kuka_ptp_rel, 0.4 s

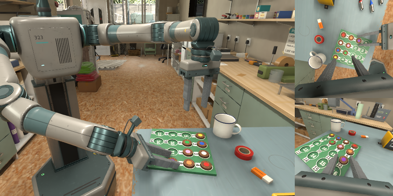R joints 67 1 -77 41 -65 39 -62, 808 184 26, 23 82 -53, 96 -28 0, 49. L joints 94 30 -88 55 -89 95 -171, 782 317 185, 0 0 -100, -28 -96 0, 64. Torso joints 694. Camera 1158 -178 473, -74 55 -40, 59 80 0

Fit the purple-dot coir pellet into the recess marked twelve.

R: PTP_REL {A1 2.34, A2 3.97, A3 -2.19, A4 7.64, A5 -1.53, A6 -1.10, A7 6.64}
L: PTP_REL {A1 0.01, A2 0.02, A3 0.00, A4 0.10, A5 -0.01, A6 0.01, A7 0.08}
